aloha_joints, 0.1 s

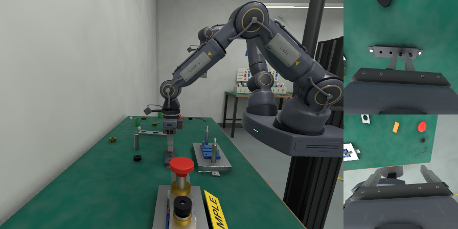R joints -2 7 12 100 -21 80 19, 391 -214 313, 0 0 -100, 0 -100 0, 110. L joints -7 55 -11 79 -15 48 10, 564 191 40, 0 0 -100, -2 -100 0, 20. Torso joints 507. Base. Camera 540 787 314, 3 -97 -23, -100 -4 1
[-0.124, 0.958, -0.189, 1.375, -0.265, 0.839, 0.177, 0.18, -0.038, 0.116, 0.213, 1.743, -0.370, 1.388, 0.339, 1.00, 0.507, 0.000, 0.000, 0.000]

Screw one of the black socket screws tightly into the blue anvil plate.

[-0.120, 0.971, -0.190, 1.375, -0.266, 0.825, 0.177, 0.18, -0.038, 0.116, 0.213, 1.743, -0.370, 1.388, 0.339, 1.00, 0.507, 0.000, 0.000, 0.000]
